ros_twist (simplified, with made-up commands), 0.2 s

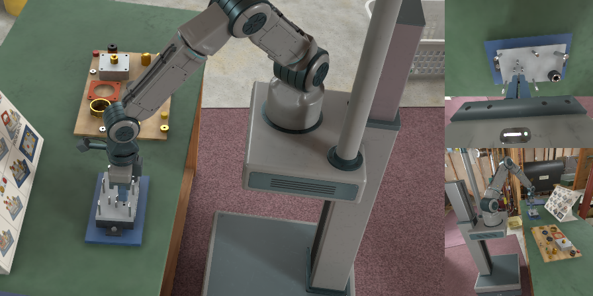R 443 329 88, 0 0 -100, 9 -100 0, 4. Base. Camera 194 1416 1286, 2 -73 -68, -99 -10 8

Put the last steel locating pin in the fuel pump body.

twist: {linear: {x: 0.000, y: 0.000, z: -0.029}, angular: {x: 0.00, y: 0.00, z: 0.00}}
gripper: {position: 0.000}
cmd_vel: {linear: {x: 0.000, y: 0.000}, angular: {z: 0.00}}
